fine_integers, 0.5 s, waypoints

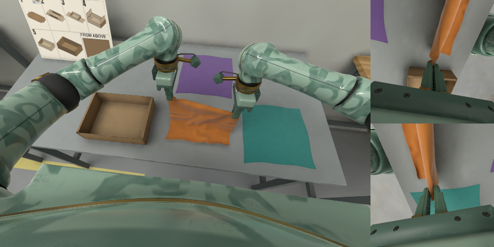R 421 -135 911, -17 -1 -99, 99 2 -17, 10. L 449 104 938, -15 -1 -99, -99 1 15, 3. Base. Head 7 63. Camera 113 8 1400, 45 5 -89, 12 -99 0
42113,-13450,91066,-21184,-21550,1894,996,44938,10393,93803,21325,-21442,-1595,253,0,0,0,1200,10994

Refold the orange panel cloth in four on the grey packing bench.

47464,-13417,83041,-21733,-22118,846,514,51922,10425,83806,21948,-22003,-460,0,-2,-18,0,1197,10994
